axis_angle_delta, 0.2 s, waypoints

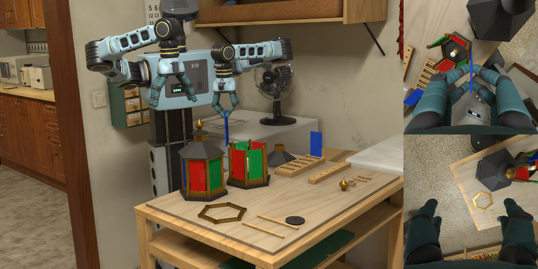R 524 -221 373, 0 0 -100, 0 100 0, 112, tips 19 -66 131, 19 66 131, -19 66 131, -19 -66 131. L 400 29 276, 0 1 -100, -59 -80 -1, 0, tips 19 8 130, 19 -6 130, -19 -7 130, -19 8 130. Base. Camera 1912 -742 616, -89 39 -24, 42 91 -6

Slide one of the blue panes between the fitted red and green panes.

right position: 0.0 0.2 0.0; rotation: -0.36 0.92 0.12 0.1
left position: 0.0 0.0 -7.1; rotation: -0.92 -0.28 -0.27 0.6; gripper: 0.1; thumb: 0.0 -1.1 -0.5; index: 0.0 1.7 -0.9; middle: 0.0 1.7 -0.9; ring: 0.0 -1.8 -0.9
base: 0.0 0.0 0.0
